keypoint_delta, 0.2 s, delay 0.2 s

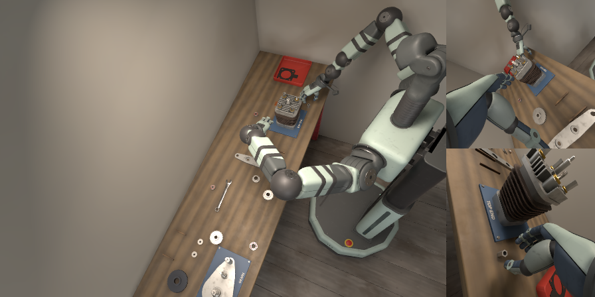R 210 1333 919, 0 100 -1, -99 0 -10, 35, tips 13 15 105, 18 63 106, 3 63 106, -10 64 102. L -26 1144 626, 0 100 1, -44 1 -90, 81, tips 12 29 92, 18 -108 92, 3 -108 93, -11 -109 90. Base. Camera 1393, -16 88 45, 98 18 0

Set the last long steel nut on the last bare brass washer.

R498499498505501500496501499t500500500i500500500m500500500r500500500 L500500500t500499501i500500500m500500500r500500500 B500500500
